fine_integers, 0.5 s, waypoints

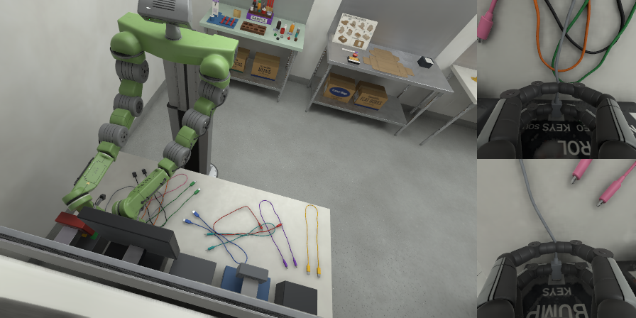R 674 -152 30, 3 2 -100, 0 100 2, 0, tips 18 -6 129, 18 4 129, -18 13 129, -18 -13 129. L 678 31 34, 9 -1 -100, 0 100 -1, 0, tips 18 7 131, 18 -4 130, -18 -13 130, -18 14 130. Base. Camera 895 415 1124, -59 -2 -81, -23 96 14
67360,-15168,2991,47,31098,243,0,1849,-575,12862,1842,394,12933,-1842,1257,12935,-1842,-1309,12915,67752,3123,3375,-50,30494,-103,0,1834,691,13123,1842,-376,13012,-1842,-1300,13045,-1842,1379,13047,0,0,0

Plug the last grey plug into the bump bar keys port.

68772,-15265,3245,-11,31026,183,0,1844,1423,11053,1842,-2728,9900,-1842,-2001,10149,-1842,1988,10228,68847,3111,3624,-35,30430,-111,0,1836,-1542,11004,1842,2828,9805,-1842,2084,10068,-1842,-2011,10167,50,-35,5
